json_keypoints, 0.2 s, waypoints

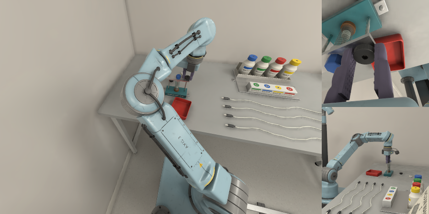R 497 155 125, 0 0 -100, -23 -97 0, 25. Camera 13 200 489, 60 12 -79, 20 -98 0
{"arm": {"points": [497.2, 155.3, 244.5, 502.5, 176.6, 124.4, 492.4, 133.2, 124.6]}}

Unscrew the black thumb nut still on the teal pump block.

{"arm": {"points": [502.8, 154.8, 244.5, 498.9, 172.2, 124.5, 507.6, 136.9, 124.6]}}
